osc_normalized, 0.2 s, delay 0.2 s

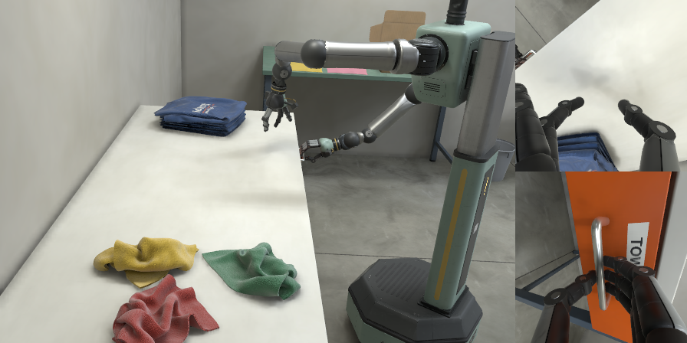R 633 0 694, 76 55 -35, 28 21 94, 4, tips 0 -12 144, 23 9 146, 0 9 146, -23 9 146. L 616 296 914, 14 1 -99, -1 100 0, 50, tips 0 35 145, 23 -102 129, 0 -33 146, -23 -103 129. Base. Camera -544 1975 1625, 54 -74 -41, -80 -60 5

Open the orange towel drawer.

[-0.060, -0.040, 0.001, 0.000, 0.000, 0.000, 1.00, 0.000, 0.000, 0.000, 0.000, 0.000, 0.000, 0.000, 0.000, 0.000, 0.000, 0.000, 0.000, 0.000, 0.002, -0.001, 0.000, 0.000, 0.000, 0.21, 0.000, 0.000, 0.000, 0.000, 0.000, 0.000, 0.000, 0.000, 0.000, 0.000, 0.000, 0.000, 0.000, 0.000, 0.000]
